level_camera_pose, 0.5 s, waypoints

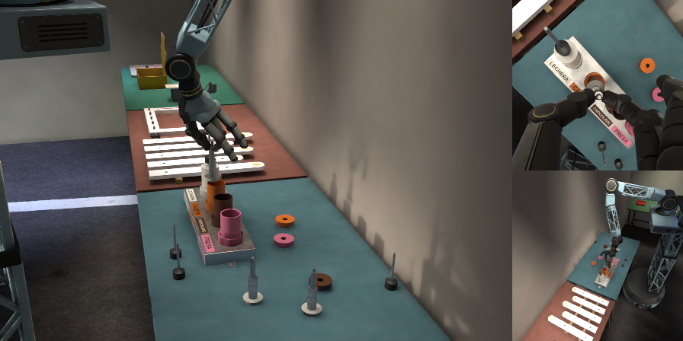R -129 549 1570, 23 93 29, 85 -5 -53, 6, tips 0 -15 175, 30 94 176, 0 15 177, -30 96 176. Camera 1576, 0 37 93, 100 -1 0
R468637642523593529585495447006t500500500i500500500m500500500r500500500

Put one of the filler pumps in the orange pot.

R470645645523593529585495447000t500512495i500500499m500481492
